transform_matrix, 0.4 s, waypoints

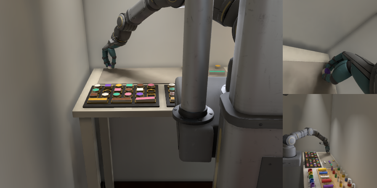R 526 445 35, 0 0 -100, 66 75 0, 18, tips 13 23 104, 18 53 105, 4 54 105. Base. Camera -618 224 430, 91 7 -42, 7 -100 -2
matrix: -0.748 0.664 0.001 0.526 0.664 0.748 0.001 0.445 0.000 0.001 -1.000 0.035; gripper: 0.018; thumb: 0.013 0.023 0.104; index: 0.018 0.053 0.105; middle: 0.004 0.054 0.105
base: 0.000 0.000 0.000

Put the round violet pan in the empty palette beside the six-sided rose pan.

matrix: -0.891 0.455 -0.007 0.457 0.455 0.891 -0.005 0.386 0.004 -0.007 -1.000 0.054; gripper: 0.003; thumb: 0.013 0.030 0.102; index: 0.018 0.048 0.104; middle: 0.004 0.051 0.104
